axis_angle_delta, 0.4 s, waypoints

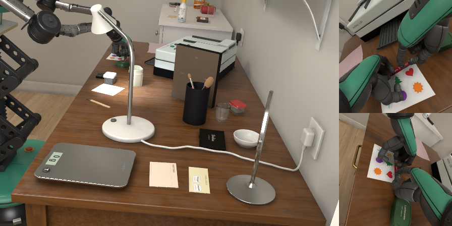R 524 185 7, 1 2 -100, 47 88 2, 0, tips 33 78 95, 29 110 121, 5 40 64, -10 37 59, -22 38 55. L 522 281 4, -2 -8 -100, -100 10 1, 17, tips 17 -24 106, 17 -70 108, 7 -43 74, -10 -40 66, -22 -40 59. Base. Camera 703 -1548 529, 4 91 -41, 100 0 9

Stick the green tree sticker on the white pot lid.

right position: 0.0 -0.1 -0.3; rotation: -0.93 0.36 -0.02 0.8; thumb: 0.0 0.0 0.0; index: 0.0 -0.2 0.1; middle: 0.0 0.0 0.0; ring: 0.0 0.0 0.0; little: 0.0 0.0 0.0
left position: 0.0 0.1 -0.9; gripper: 1.8; thumb: 0.0 0.0 0.0; index: 0.0 0.0 0.0; middle: 0.0 0.0 -0.1; ring: 0.0 0.0 0.0; little: 0.0 0.0 -0.1
base: 0.0 0.0 0.0
